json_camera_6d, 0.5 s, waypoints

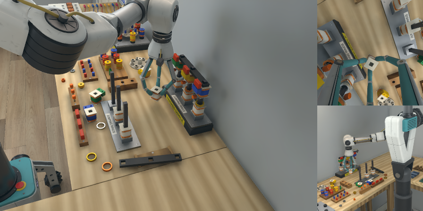R -4 -54 917, -7 75 65, -84 -40 37, 33, tips 0 -19 199, 23 12 199, -21 12 199. Base. Camera 630, 8 -76 -65
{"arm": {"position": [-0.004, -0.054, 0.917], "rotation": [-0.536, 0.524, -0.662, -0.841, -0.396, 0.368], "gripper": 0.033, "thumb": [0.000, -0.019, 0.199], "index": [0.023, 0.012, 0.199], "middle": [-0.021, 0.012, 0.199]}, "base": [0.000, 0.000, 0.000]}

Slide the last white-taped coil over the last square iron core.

{"arm": {"position": [-0.120, -0.153, 0.804], "rotation": [0.041, 0.658, -0.752, -0.997, -0.026, -0.077], "gripper": 0.018, "thumb": [0.000, -0.015, 0.198], "index": [0.015, 0.010, 0.197], "middle": [-0.015, 0.008, 0.197]}, "base": [0.000, 0.000, 0.000]}
